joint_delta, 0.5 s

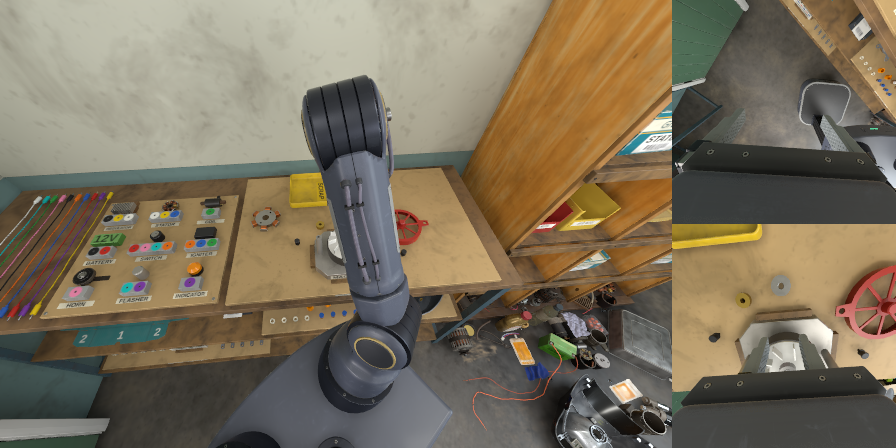R joints -18 31 -62 106 16 46 -10, 381 -416 134, 0 0 -100, -61 -80 0, 43. L joints 21 -3 -6 94 -18 80 -25, 325 441 327, 0 0 -100, 0 -100 0, 110. Torso joints 583. Base. Head -43 52. Camera 27 -51 740, 45 -42 -79, -68 -73 0

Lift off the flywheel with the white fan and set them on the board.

R317415376649422451568500 L500501500499500500500500 B500500500
